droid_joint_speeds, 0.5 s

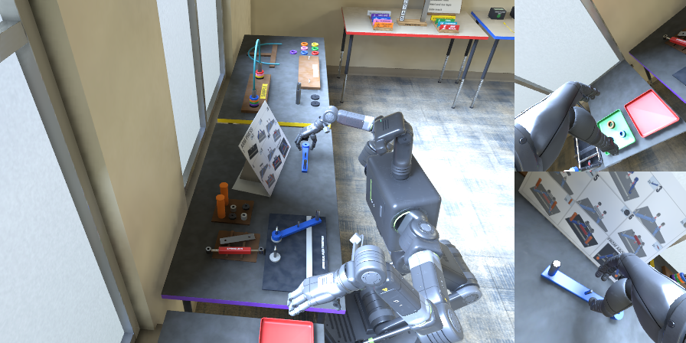R joints 117 132 -102 108 88 -59 -13, 236 -622 79, 0 1 -100, 98 -21 0, 42, tips 15 19 124, 23 75 125, 6 75 125, -10 40 66, -21 40 59. L joints 111 76 -55 90 91 -99 3, 449 459 373, 1 0 -100, -98 21 0, 96, tips 15 12 123, 21 -106 124, 4 -106 125, -13 -107 122, -28 -104 102. Torso joints 185. Base. Camera 664 1043 1313, -8 -77 -63, -99 10 0

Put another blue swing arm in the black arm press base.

[0.01, 0.01, -0.06, -0.04, -0.01, 0.06, -0.02, 0.56, 0.000, 0.000, 0.000, 0.000, 0.000, 0.000, 0.000, 0.000, 0.000, 0.000, 0.000, 0.000, 0.000, 0.000, 0.000, 0.00, 0.00, 0.00, 0.00, 0.00, 0.00, 0.00, 0.00, 0.000, 0.000, 0.000, 0.000, 0.000, 0.000, 0.000, 0.000, 0.000, 0.000, 0.000, 0.000, 0.000, 0.000, 0.000, 0.000, 0.000, 0.000, 0.000]
